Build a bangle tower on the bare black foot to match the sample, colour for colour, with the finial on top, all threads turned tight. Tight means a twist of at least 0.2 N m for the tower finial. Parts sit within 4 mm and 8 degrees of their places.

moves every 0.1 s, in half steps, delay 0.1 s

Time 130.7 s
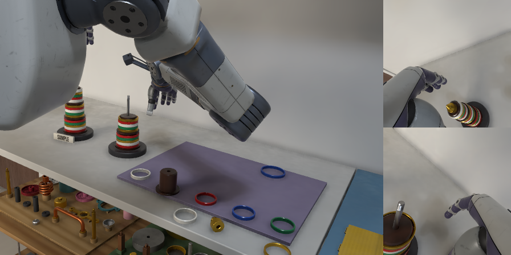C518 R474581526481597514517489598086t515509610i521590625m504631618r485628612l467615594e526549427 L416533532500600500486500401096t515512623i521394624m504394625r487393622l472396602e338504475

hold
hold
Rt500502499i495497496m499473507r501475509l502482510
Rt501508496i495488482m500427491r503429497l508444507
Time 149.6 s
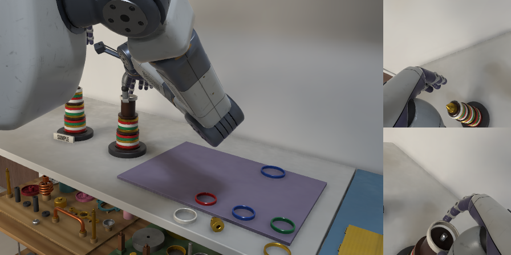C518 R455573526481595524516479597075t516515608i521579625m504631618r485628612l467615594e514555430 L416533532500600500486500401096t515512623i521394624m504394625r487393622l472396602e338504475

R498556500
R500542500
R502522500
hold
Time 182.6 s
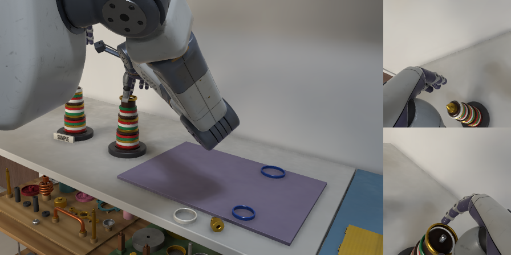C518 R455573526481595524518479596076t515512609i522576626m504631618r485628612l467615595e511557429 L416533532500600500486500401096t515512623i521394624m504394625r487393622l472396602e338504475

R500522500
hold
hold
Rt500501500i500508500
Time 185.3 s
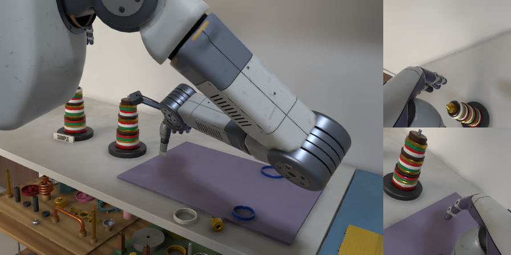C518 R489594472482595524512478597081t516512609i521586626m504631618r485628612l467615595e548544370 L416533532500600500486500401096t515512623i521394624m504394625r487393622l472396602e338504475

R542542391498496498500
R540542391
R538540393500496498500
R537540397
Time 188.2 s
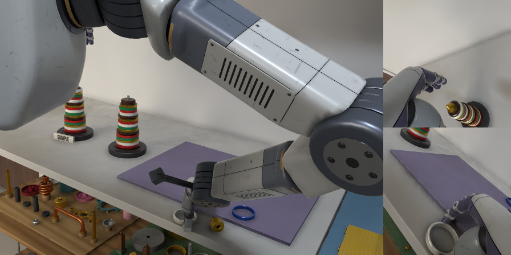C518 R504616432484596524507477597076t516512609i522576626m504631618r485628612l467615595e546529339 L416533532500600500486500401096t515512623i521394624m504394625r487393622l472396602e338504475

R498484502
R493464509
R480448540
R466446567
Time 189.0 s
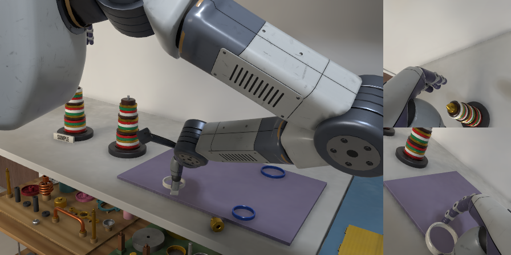C518 R493600452485596523509478597076t516512609i522576626m504631618r485628612l467615595e552534358 L416533533500600500486500401096t515512623i521394624m504394625r487393622l472396602e338504475

R450444592500504502500
R452446592
R452444594500502500500e464566595
R454444594500502500500e459560603
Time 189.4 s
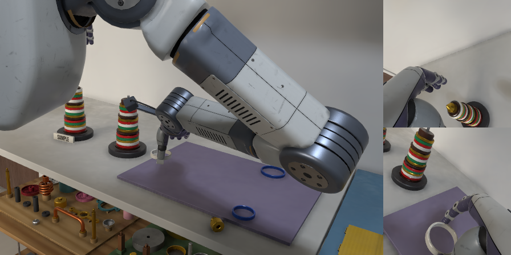C518 R484589470485596523511479597076t516512609i522576626m504631618r485628612l467615595e546549374 L416533532500600500486500401096t515512623i521394624m504394625r487393622l472396602e338504475

R452444594e453554606
R452446592502504500500e446546608
R452446592
R454446592500504500500
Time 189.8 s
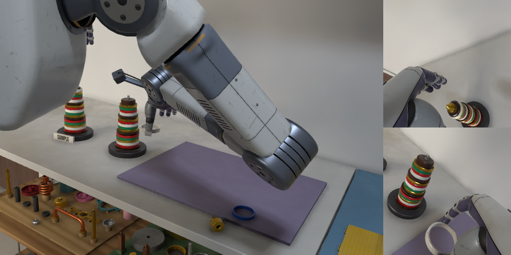C518 R476580486485596523512478597076t516512609i522576626m504631618r485628612l467615595e539556390 L416533532500600500486500401096t515512623i521394624m504394625r487393622l472396602e338504475

R452446594
R452448592500502500500
R452454594502502500500
R451462596
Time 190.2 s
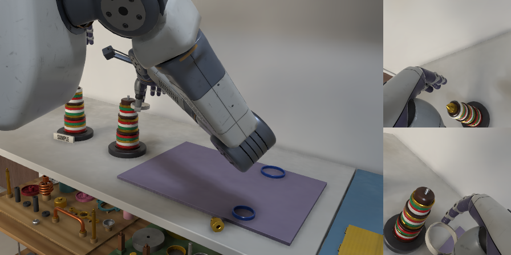C518 R466570505486596523514479597076t516512609i522576626m504631618r485628612l467615595e527559412 L416533532500600500486500401096t515512623i521394624m504394625r487393622l472396602e338504475

R452474592500502500500
R456486585
R466496565e460482549
R478500544
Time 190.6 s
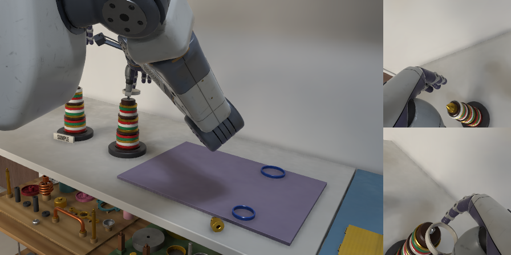C518 R457565522486596523514480597076t516512609i522576626m504631618r485628612l467615595e514557429 L416533532500600500486500401096t515512623i521394624m504394625r487393622l472396602e338504475

R490500521
R497500506
hold
R500500500502500500500
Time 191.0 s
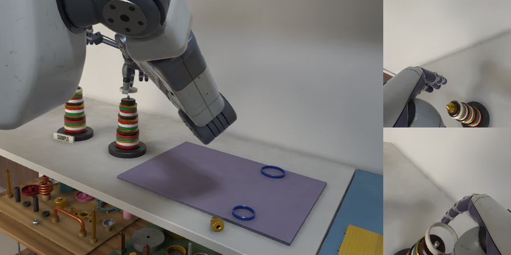C518 R455565526486596523515479597076t516512609i522576626m504631618r485628612l467615595e510555433 L416533532500600500486500401096t515512623i521394624m504394625r487393622l472396602e338504475

hold
hold
R500516500502500498500
R500532502504500496500
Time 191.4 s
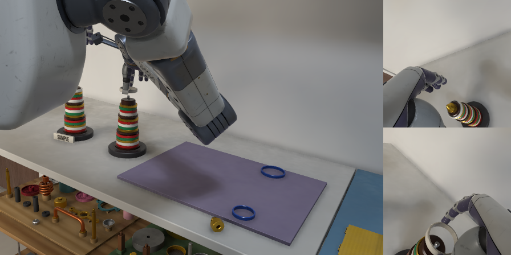C518 R455566526486596524514478596076t516512609i522576626m504631618r485628612l467615595e510555432 L416533532500600500486500401096t515512623i521394624m504394625r487393622l472396602e338504475

R500542502
R502538502
R500532500
R500524500
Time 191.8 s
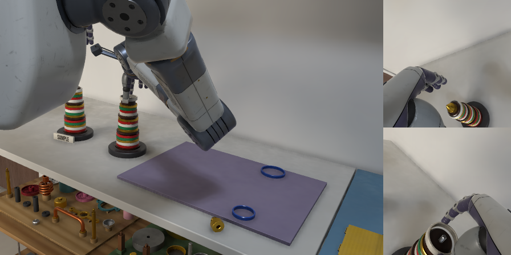C518 R455573527487596525514476596076t516512609i522576626m504631618r485628612l467615595e510558430 L416533532500600500486500401096t515512623i521394624m504394625r487393622l472396602e338504475

R500514500
R500506500
hold
hold
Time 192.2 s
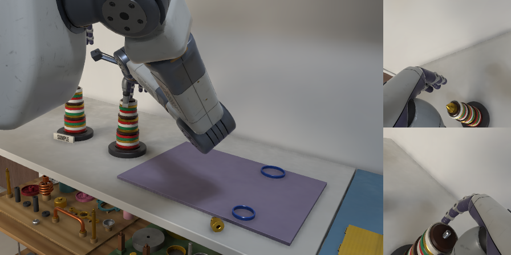C518 R455575527487596526514476596076t516512609i522576626m504631618r485628612l467615595e510558429 L416533532500600500486500401096t515512623i521394624m504394625r487393622l472396602e338504475

Rt500501500i500507500
Rt500501500i500509500
Rt500499500i500510500
Rt500499500i500504500
Rt500499500i500499500
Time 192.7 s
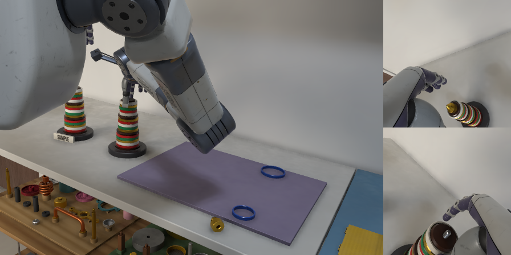C518 R455575527487596526514476596081t516512609i522585626m504631618r485628612l467615595e510558429 L416533532500600500486500401096t515512623i521394624m504394625r487393622l472396602e338504475

Rt500501500
hold
Ri499500499
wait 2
R524496498
R551490494
R575478495
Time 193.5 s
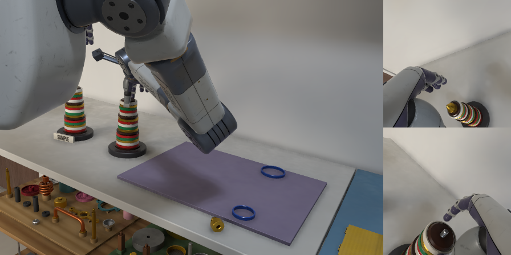C518 R459574526488596525514476596080t516512609i521584625m504631618r485628612l467615595e513558428 L416533533500600500486500401096t515512623i521394624m504394625r487393622l472396602e338504475

R581470495e560478483
R568468498
R546472498
R522482500
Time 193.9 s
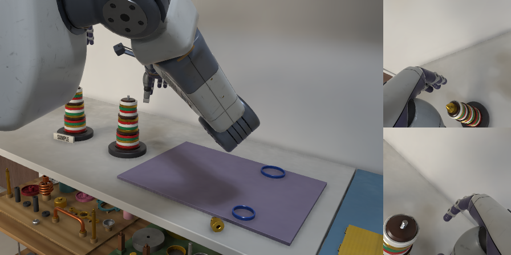C518 R472569526487596526514476596080t516512609i521584625m504631618r485628612l467615595e521555425 L416533532500600500486500401096t515512623i521394624m504394625r487393622l472396602e338504475

hold
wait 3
Rt500499501i500502500m500499501
Rt500496507i499507501m500478507r501491505l500499500
Rt499488513i496514500m500442501r502454509l502479511
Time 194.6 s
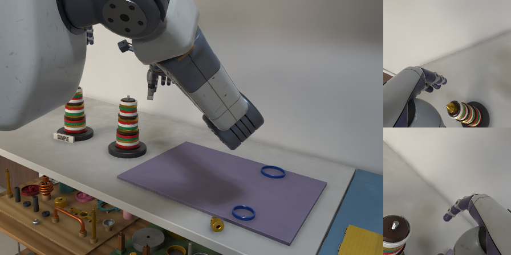C518 R473568526487596526514476596081t516512610i521585626m504630619r485628612l467615595e523553425 L416533532500600500486500401096t515512623i521394624m504394625r487393622l472396602e338504475

Rt499480512i495517498m501422472r504420483l508443506
Rt499481506i495514497m502440451r504428453l511429476
Ri498508498m502473458r503462451l508452456
Rr501492473l503482464
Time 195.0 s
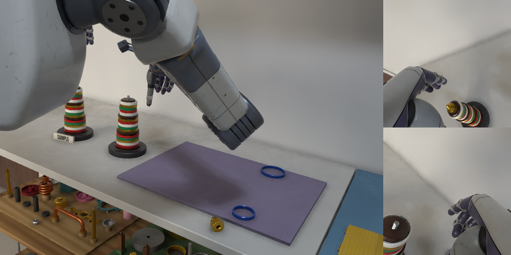C518 R473568526487596526514476596068t515492624i516603624m505550595r489547597l476556599e523554425 L416533532500600500486500401096t515512623i521394624m504394625r487393622l472396602e338504475

Rm500499494l501499483
Rr500500498
Rr500500498l500501497
Rr500500498l500500498
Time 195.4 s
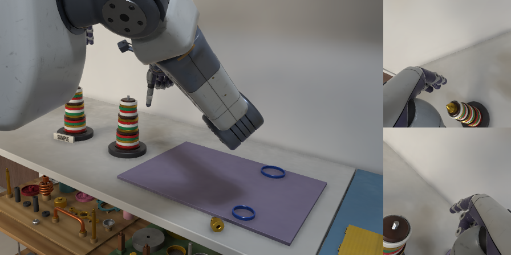C518 R473568526487596526514476596071t515488623i516606623m506544574r490539569l479539561e523554425 L416533532500600500486500401096t515512623i521394624m504394625r487393622l472396602e338504475

R502502496500498500500t500512501i499485502r500501497
R507506485498492500500t500516501i499481502
R517510467496482500500t500514501i500484501
R524516450494472499500t500511500i500488500
R531520441492464499500t500513500i500489500
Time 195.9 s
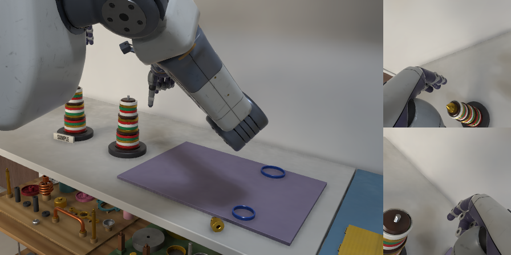C518 R475569521486596523506478597046t515504625i515587625m506544574r490540566l479539560e529552420 L416533533500600499486500401096t515512623i521394624m504394625r487393622l472396602e338504475

R534522435492460501500t500512500i500495500
R534522435492460501500t500504500i500496500
R534522433490460501500t500502500
R532522433490458501500t500499500i500497500
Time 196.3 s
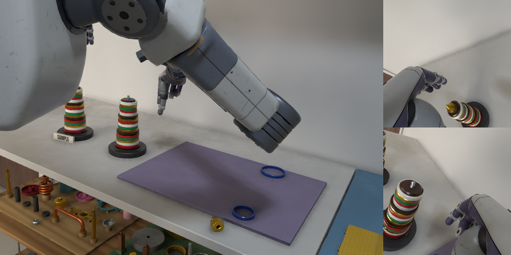C518 R481573510482597515484482597031t515515625i515579625m506544574r490540566l479539560e538548412 L416533532500600500486500401096t515512623i521394624m504394625r487393622l472396602e338504475

R534522435490458501500t501510499i501489499m500500498r500500498l500500499
R532524435490460501500t500501500i500498500m501500500r500500499l501500500
R534524435490460501500i500502500m500500501
R532524433492460501500t500497500r500500501l500500501
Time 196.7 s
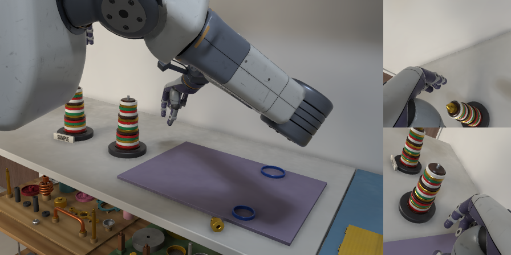C518 R487577497479598503458488590022t515520624i515572625m506544573r490540565l479539559e548541402 L416533532500600500486500401096t515512623i521394624m504394625r487393622l472396602e338504475

R532524435492460501500t500499500
R532522435490460499500
R532524435490458499500
R532524435490458499500
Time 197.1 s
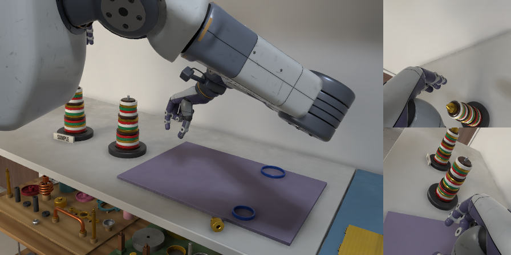C518 R493582483480598492436493576028t515517624i515577625m506544575r490540566l478539560e553536395 L416533532500600500486500401096t515512623i521394624m504394625r487393622l472396602e338504475

R530524434490458501500
R532522433490460501500
R532522433492460501500
R532524435492460499500
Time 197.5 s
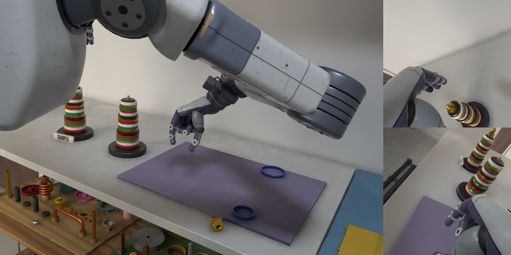C518 R500587468484597480415497553028t515517624i515577625m506544575r490540566l478539560e555533390 L416533532500600500486500401096t515512623i521394624m504394625r487393622l472396602e338504475

R530524434490460499500
R530524434490460499500
R530524432490460499500
R530524432490460499500
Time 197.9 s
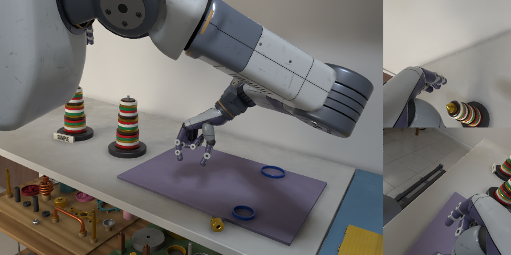C518 R506592455491595471404500528028t515517624i515577625m506544575r490540566l478539560e556531388 L416533532500600500486500401096t515512623i521394624m504394625r487393622l472396602e338504475

R530522432490460499500
R530522432490460499500
R530524432490460499500
R528524434490460501500
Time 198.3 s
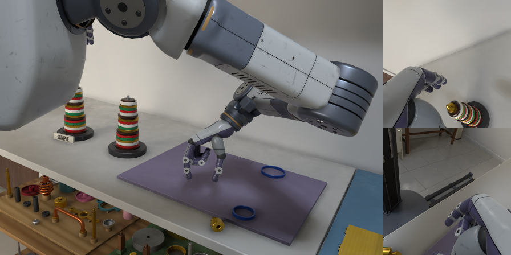C518 R512596443499594465400501505028t515517624i515577625m506544575r490540566l478539560e556531387 L416533532500600500486500401096t515512623i521394624m504394625r487393622l472396602e338504475

R528522438492462501500
R523518446492466499500
R518514459494476499500
R510508473496484500500
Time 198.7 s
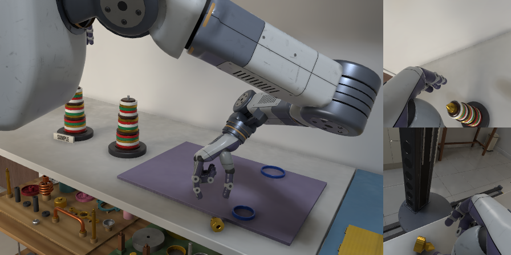C518 R518600429510591460403500477028t515517624i515577625m506544575r490540566l478539560e557530385 L416533532500600500486500401096t515512623i521394624m504394625r487393622l472396602e338504475

R505504486
hold
hold
R502516496t500501500i500498500e500500504
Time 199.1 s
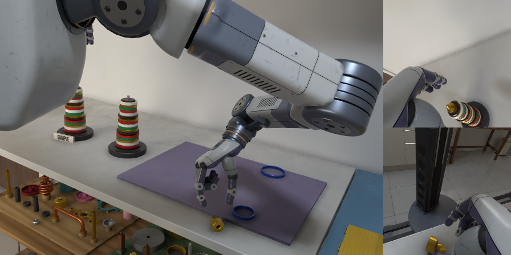C518 R519601427511591460404500472028t515517624i515577625m506544575r490540566l478539560e557530384 L416533532500600500486500401096t515512623i521394624m504394625r487393622l472396602e338504475

R505532492t500505500i500496500m500500499r500500499l501500499
R505546486t500501500i500499500m501500500r500500499l501500500
R505550484r501500500
R503544486r500500501
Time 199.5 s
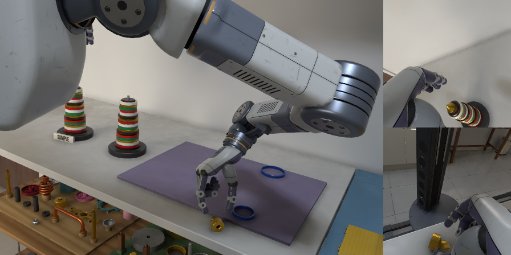C518 R520607425511591459404500473025t515519624i515575625m506543574r490540566l479539559e556532384 L416533532500600500486500401096t515512623i521394624m504394625r487393622l472396602e338504475

R503532490500500498500
R503516494m499500500
hold
hold
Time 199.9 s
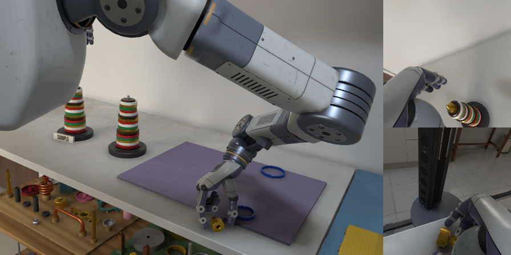C518 R521613423512591459404501473026t515518624i515575625m507544574r490540567l479539560e555533384 L416533532500600500486500401096t515512623i521394624m504394625r487393622l472396602e338504475

hold
Rt500512500i500488500
hold
Rt500512500i500488500
Rt500503499i500496499r500500499
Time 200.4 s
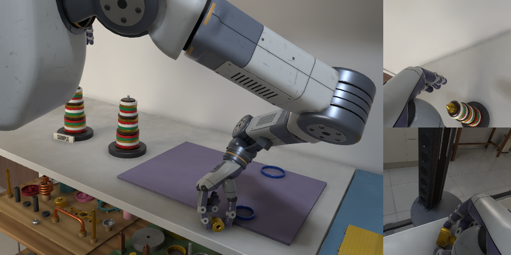C518 R521613423512591460404501473012t515528625i515566626m506543574r490540567l479539560e555533384 L416533532500600500486500401096t515512623i521394624m504394625r487393622l472396602e338504475

Rt501508497i501491497m500500498r500500498l500500498
Rt501514495i502485495m500500497r500500497l500500497
Rt501517495i502484495m500500497r500500497
Rm500500497r500500497l501500497
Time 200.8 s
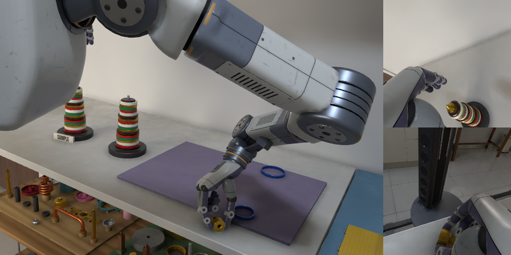C518 R521613423512591460404501473010t515529624i515564625m506544572r490540564l479539558e555533384 L416533532500600500486500401096t515512623i521394624m504394625r487393622l472396602e338504475

Ri503484495m500500497r500500497
Rt502516495m500500497r500500497l501501498
Rm500500497r500500497l500500498
R498496500
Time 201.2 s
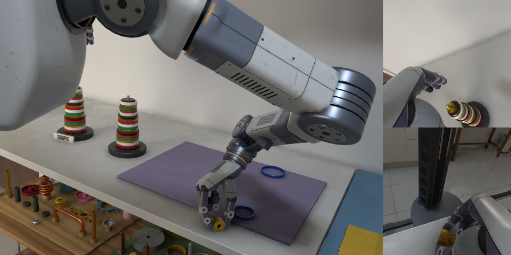C518 R521613423512591460404501473010t515529624i516564625m506544569r490540561l479540555e555533384 L416533532500600500486500401096t515512623i521394624m504394625r487393622l472396602e338504475

R498478502m500500497r500501497l500500498
R493456509504502500500
R479448530516506497500m500500497l500501498
R463452553528512496500
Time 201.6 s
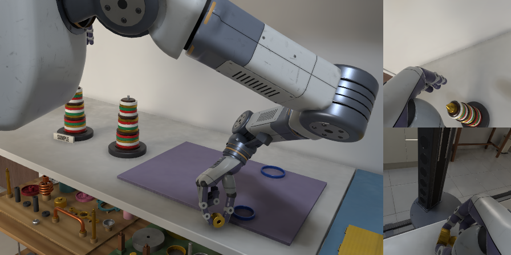C518 R520607424512591461404501474010t515529624i516564625m506544565r490541558l479540553e557530383 L416533532500600500486500401096t515512623i521394624m504394625r487393622l472396602e338504475

R452460566535514495500m500501498r500501499l500501499
R450462572537516495500
R450464572537516495500
R450464570537516495500r499501499l500501499
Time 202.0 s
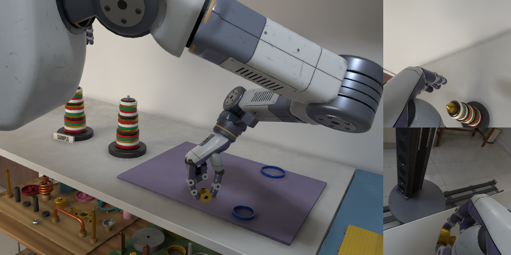C518 R512601436513597479402509482010t515529624i516564625m506545563r490541557l478541551e558528383 L416533532500600500486500401096t515512623i521394624m504394625r487393622l472396602e338504475

R450466570539514495500
R448466570539514495500
R448466572539514495500
R448466572539516495500
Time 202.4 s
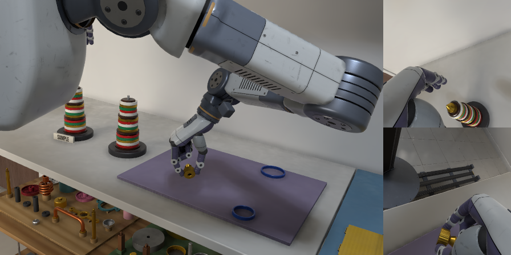C518 R501593453516599505401516497010t515529624i516564625m506545563r490542556l478542551e557530386 L416533532500600500486500401096t515512623i521394624m504394625r487393622l472396602e338504475

R450466572539516495500
R450466570539514495500
R448466570539514495500
R448466572539514495500
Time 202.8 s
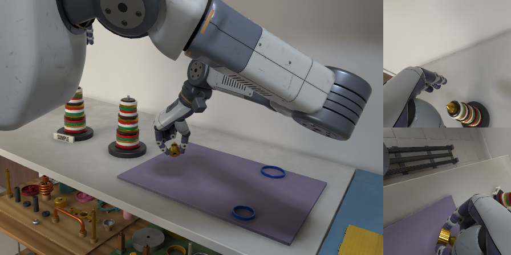C518 R492587466520595525402518510010t515529624i516564625m506545563r490542556l478542551e555534389 L416533532500600500486500401096t515512623i521394624m504394625r487393622l472396602e338504475

R448468572539516495500
R448470572537514495500
R448470570537514495500
R448468572539514495500
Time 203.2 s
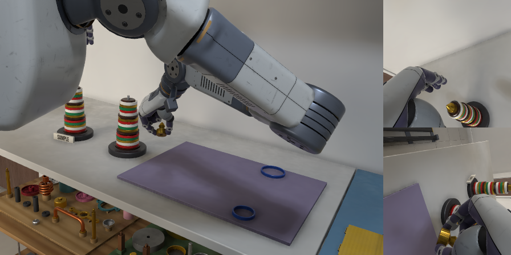C518 R481580483527583548405516526010t515529624i516564625m506545563r490542556l478542551e546546398 L416533532500600500486500401096t515512623i521394624m504394625r487393622l472396602e338504475

R448468572539516495500
R448470572539516493500
R448470572539516493500
R447472574539514493500t503516496r500501500
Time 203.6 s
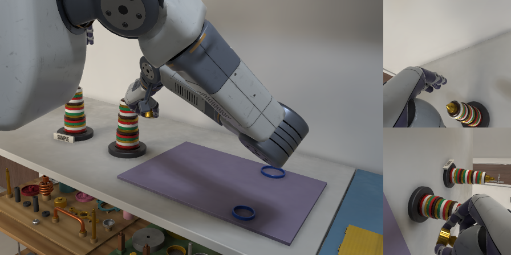C518 R471573498536568564409511539010t515529624i516564625m506545563r490542556l478542551e533556407 L416533532500600500486500401096t515512623i521394624m504394625r487393622l472396602e338504475

R445472576539514493500
R443474579537514493500
R443478581529512494500
R447484578520508496500
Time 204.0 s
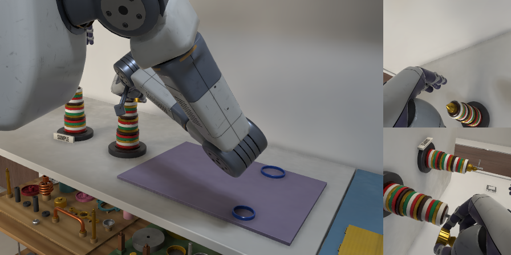C518 R461566513545549575413503550010t517529624i516564625m506545563r490543556l478542550e516564415 L416533532500600500486500401096t515512623i521394624m504394625r487393622l472396602e338504475

R458492563512504497500
R472500542506502499500
R486502521
R495502508
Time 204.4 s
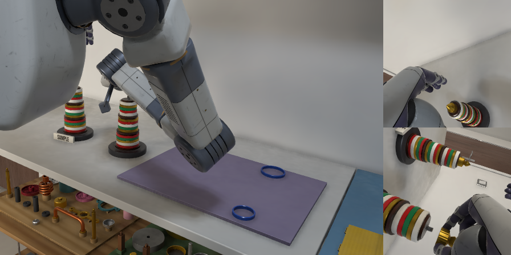C518 R454564524548543577415500553010t517529624i516564625m506545563r490543556l478542550e508565421 L416533533500600499486500401096t515512623i521394624m504394625r487393622l472396602e338504475

hold
hold
Rt500516495
R502504500504500498500
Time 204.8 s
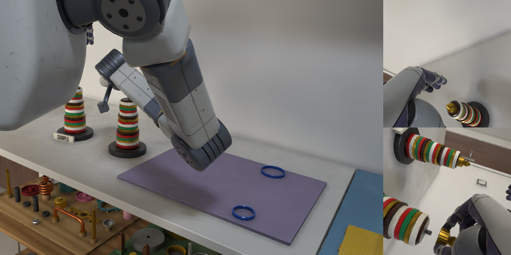C518 R453565525548543577415500553010t517529624i516564625m506545563r490543556l478542550e507565422 L416533532500600500486500401096t515512623i521394624m504394625r487393622l472396602e338504475

R502508500508500497500
R500512498510500495500
R500514498510500495500
R500512498508500495500
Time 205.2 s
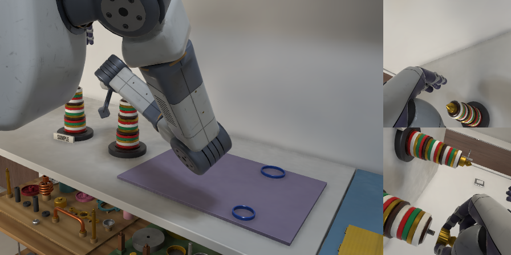C518 R453566525549537579415500553010t516529624i516564625m506545563r490543556l478542550e507567419 L416533532500600500486500401096t515512623i521394624m504394625r487393622l472396602e338504475

R500508500
hold
hold
hold
